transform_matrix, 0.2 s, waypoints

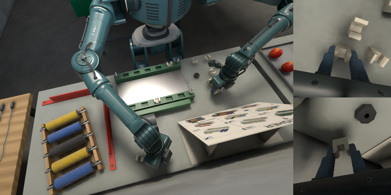R 662 -154 878, 32 24 -92, -73 68 -7, 29. L 406 194 849, 1 0 -100, -21 98 0, 29. Base. Camera 690 -198 1491, -46 5 -89, 23 97 -7
right matrix: -0.602 -0.733 0.316 0.662 -0.696 0.676 0.242 -0.154 -0.391 -0.074 -0.917 0.878; gripper: 0.029
left matrix: -0.978 -0.211 0.006 0.406 -0.211 0.978 -0.001 0.194 -0.006 -0.002 -1.000 0.849; gripper: 0.029
base: 0.000 0.000 0.000

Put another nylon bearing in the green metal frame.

right matrix: -0.430 -0.872 0.234 0.614 -0.849 0.479 0.225 -0.163 -0.308 -0.102 -0.946 0.928; gripper: 0.018
left matrix: -0.978 -0.211 0.007 0.406 -0.211 0.978 0.000 0.194 -0.007 -0.002 -1.000 0.849; gripper: 0.018
